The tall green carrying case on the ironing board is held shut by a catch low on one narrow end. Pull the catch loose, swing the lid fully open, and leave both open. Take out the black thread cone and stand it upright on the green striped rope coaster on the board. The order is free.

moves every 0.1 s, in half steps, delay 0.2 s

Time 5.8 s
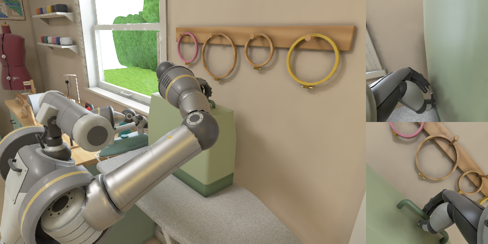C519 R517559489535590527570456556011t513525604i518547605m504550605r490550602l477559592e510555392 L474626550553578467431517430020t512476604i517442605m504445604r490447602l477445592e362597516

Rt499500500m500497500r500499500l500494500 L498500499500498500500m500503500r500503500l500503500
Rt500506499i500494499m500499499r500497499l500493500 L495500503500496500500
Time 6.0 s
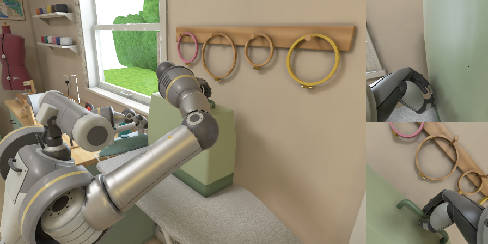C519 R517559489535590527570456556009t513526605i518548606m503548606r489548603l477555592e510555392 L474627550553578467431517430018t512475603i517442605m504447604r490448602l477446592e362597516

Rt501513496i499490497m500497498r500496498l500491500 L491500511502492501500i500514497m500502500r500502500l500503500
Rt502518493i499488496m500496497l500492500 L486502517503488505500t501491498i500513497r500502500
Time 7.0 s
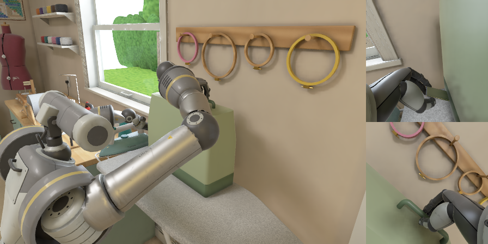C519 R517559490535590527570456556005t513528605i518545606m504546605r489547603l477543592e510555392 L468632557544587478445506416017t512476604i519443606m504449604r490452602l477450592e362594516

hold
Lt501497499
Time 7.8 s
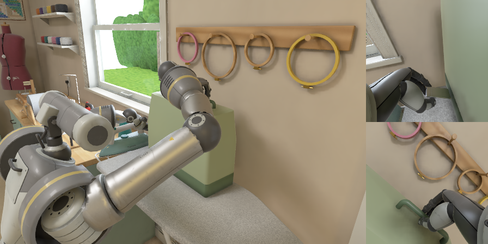C519 R518558488532590530571456555005t514528605i518545606m504546605r490546603l478542592e511556390 L467634557542588478446504416018t512476604i519442607m504449604r490452602l477450592e363594516

R563474417527502521500 L496474505t500502500m500498500l500498500
R567480413527502523500 L493456505t500504500i500497499m500496500r500496500l500496500
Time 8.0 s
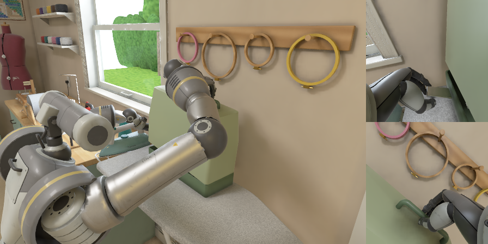C519 R523556482527589536574457552005t514527605i518545606m504546605r490546603l477543592e514557385 L467634557542588478446504416020t512477604i519441606m504449605r490452602l477450592e363594516

R568488411529502525500 L487440502503500500500t500508500i500494499m500490500r500491500l500491500
R570494410532502525500 L483432498506502500500t500510500i499492499m500487500r500489500l500489500
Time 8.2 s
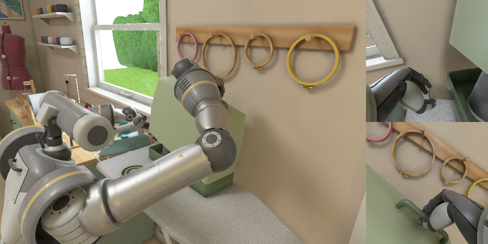C519 R529553474520587545577457548005t514528605i518545606m504546605r490546603l477543592e517560375 L467630558542588478446504416022t512478604i519440607m504447605r490450602l477448592e363593516

R570504410529502525500 L477432490507506498500t500512501i499491500m500486501r500486500l499485500
R568510411529502525500 L472434481511508499500t500512501i499491500m500488501r500484500l500486500e465478491
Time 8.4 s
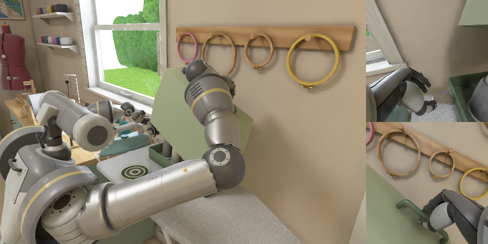C519 R536552466513583554580459543005t514528605i518545606m504546605r490546603l477543592e520565366 L465624559542588479446505416031t512483604i519436606m503441605r490445602l477443592e362592516

R567518413529502525500 L465442473514510499500t500512500i500491499m500488500r500484500l500485498
R567526413529502525500 L463446466517512499500t501512500i500490500m500489500r500485500l500488497
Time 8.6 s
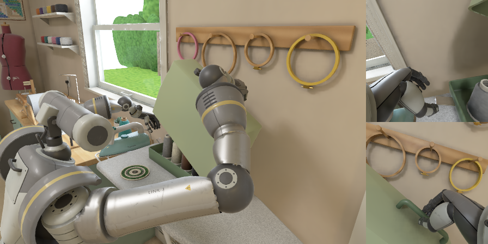C519 R543552457506578563584462539005t514528605i518545606m504546605r490546603l476543592e522570356 L462616557542589480444508418046t512490605i518431606m503432605r490436602l476433592e359590516

R564534416529500525500e484546408 L462450462518514497500t501512500i500489500m500489500r500488500l500490496
R562540419529500525500 L463450460518514497500t500507500r500492500
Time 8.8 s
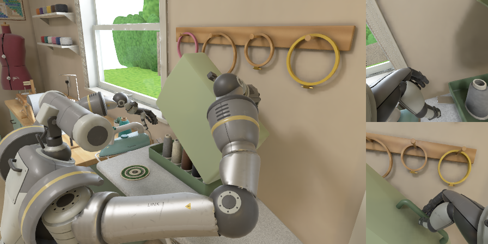C519 R550554448500571571587465535005t514528605i518545606m504546605r490546603l476543592e522576346 L458610554541590484441513420060t512497605i518425605m503425605r490425602l477424591e355588514

R562548421529502525500 L462454462518512497500t500502500i500497500m500496500
R559554425529502525500 L465458464517512499500
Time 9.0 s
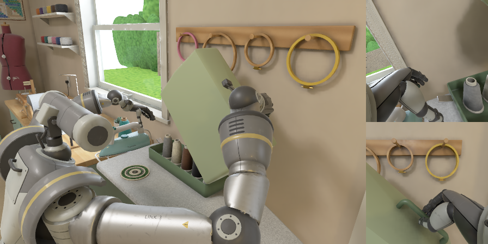C519 R556557440494562578590469532005t514528604i518545606m504546605r490546603l476543592e521581337 L454605550542590489437520425075t513505605i518417606m503418606r489418603l477418589e349587513

R557560428529502525500 L472466471513510498500
R552564434529500525500 L480476480508506499500
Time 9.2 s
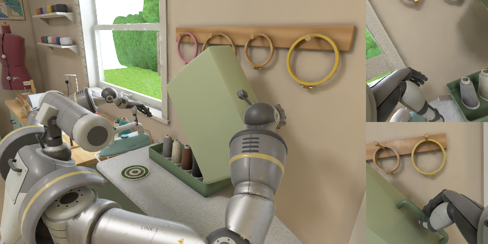C519 R563562432489553584592474528005t514528604i518544606m504546605r490546603l476543592e518585328 L450600546542590493434525429078t512506605i518415605m503416605r489415603l477416588e344587511

R545564441527500523500 L489488491
R537562450524500521500t500518493m500497498l501498499 L497496497500502500500
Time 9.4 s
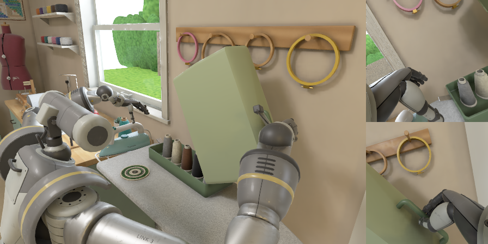C519 R568568425485542589594479526005t514528604i518544606m504546605r490546603l476543592e515589321 L447597543543590496432529433077t513505605i518415606m503416605r489415603l476416588e341587509

R530554459520500517500
R523544470517502514500
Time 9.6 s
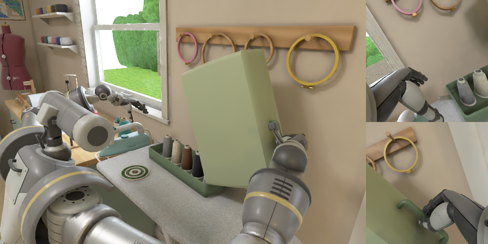C519 R573574419482532593596484524005t513528604i518544606m504546605r490546603l476543592e512592316 L447596543542591496432529433077t513505605i518415606m503416605r489415603l476416588e339587508

R515532479512502510500
R510524485509500508500
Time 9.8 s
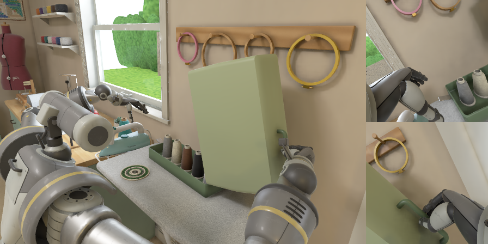C519 R576580415480525595596488523005t513528604i518544606m504546605r489546603l476543592e510594313 L447596543542591496431529434077t513505605i518415606m503416605r489415603l476416588e339588508

hold
R500502497m500497499l503498499
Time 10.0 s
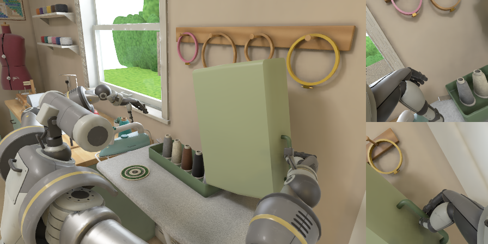C519 R578583413480520596597490522005t513528604i518544606m504546605r489546603l476543592e509595312 L447596543542590496431529434077t513505605i518415606m503416605r489415603l476416588e339588508

hold
hold
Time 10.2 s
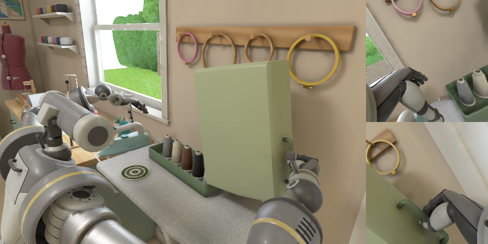C519 R578584412480519596597491522005t513528604i518544606m504546605r489546603l476543592e509595311 L447596543542590496431529433077t513505605i518415606m503416605r489415603l476416588e339587508

R498498499t500512496i499493497m500498499r500497499l501499500 L519504484
R498500499t500503499i500498499m500499499r500499500l499500500 L541508467500500503500
R501502498502500501500t500499500i500501500m500501500r500501500 L563510451500502506500
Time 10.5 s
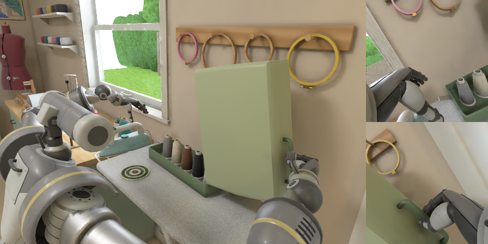C519 R578584412480519596597491522005t513528604i518544606m504546605r489546603l477542592e509595311 L447596543542590496431529433077t513505605i518415606m503416605r489415603l476416588e339587508

Rl499501500 L575512443499502507500e561482524
R500502500502500501500t500499500m500501500r500501500l500502500 L583514437499502507500e574478524
